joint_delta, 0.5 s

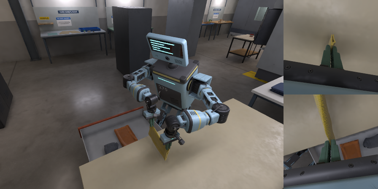R joints 114 -1 -91 81 88 -80 17, 473 111 970, 7 14 -99, 91 -41 1, 4. L joints 116 47 -95 86 93 -87 105, 559 308 967, 0 0 -100, 92 -40 0, 4. Torso joints 440. Base. Camera 1133 576 1756, -63 -55 -54, -67 75 2

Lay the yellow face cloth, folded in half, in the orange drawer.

R503585502624516494528496 L502481504572508482597496 T499 B500500500
